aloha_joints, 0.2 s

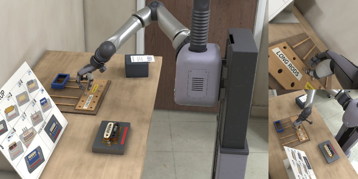R joints 127 52 41 116 63 48 -105, 519 -167 910, 0 0 -100, 100 -1 0, 14, tips 12 26 105, 20 53 106, 5 53 105, -9 34 55. Torso joints 737. Base. Camera 120 1548 1809, 9 -88 -46, -99 -11 1
[2.209, 0.914, 0.723, 2.020, 1.103, 0.834, -1.835, 0.17, 0.012, 0.026, 0.105, 0.020, 0.053, 0.106, 0.005, 0.053, 0.105, -0.009, 0.034, 0.055, 0.737, 0.000, 0.000, 0.000]

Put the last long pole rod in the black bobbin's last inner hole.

[2.179, 0.907, 0.714, 2.014, 1.057, 0.817, -1.801, 0.18, 0.012, 0.026, 0.105, 0.020, 0.052, 0.106, 0.005, 0.052, 0.105, -0.009, 0.034, 0.054, 0.738, 0.000, 0.000, 0.000]
